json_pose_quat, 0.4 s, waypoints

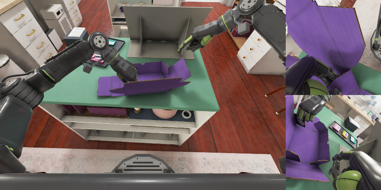R 575 -230 881, 2 7 -100, 30 95 8, 0, tips 32 78 94, 29 110 122, 5 40 64, -10 38 59, -22 37 54. L 464 62 779, 11 -7 -99, 48 88 -1, 0, tips 17 -41 123, 28 -53 125, 7 -52 125, -10 -43 55, -22 -42 51. Base. Head 0 55. Camera 95 -1 1229, 57 0 -82, 0 -100 0
{"right": {"position": [0.575, -0.230, 0.881], "rotation": [0.004, 0.151, 0.988, 0.039], "gripper": 0.000, "thumb": [0.032, 0.078, 0.094], "index": [0.029, 0.110, 0.122], "middle": [0.005, 0.040, 0.064], "ring": [-0.010, 0.038, 0.059], "little": [-0.022, 0.037, 0.054]}, "left": {"position": [0.464, 0.062, 0.779], "rotation": [0.062, 0.245, 0.967, -0.022], "gripper": 0.000, "thumb": [0.017, -0.041, 0.123], "index": [0.028, -0.053, 0.125], "middle": [0.007, -0.052, 0.125], "ring": [-0.010, -0.043, 0.055], "little": [-0.022, -0.042, 0.051]}, "base": [0.000, 0.000, 0.000], "head": [0.000, 0.959]}

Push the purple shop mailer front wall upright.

{"right": {"position": [0.625, -0.157, 0.857], "rotation": [-0.003, 0.163, 0.986, -0.026], "index": [0.029, 0.109, 0.122]}, "left": {"position": [0.463, 0.062, 0.780], "thumb": [0.019, -0.076, 0.103], "index": [0.019, -0.036, 0.117], "middle": [0.004, -0.030, 0.110], "little": [-0.021, -0.041, 0.052]}}
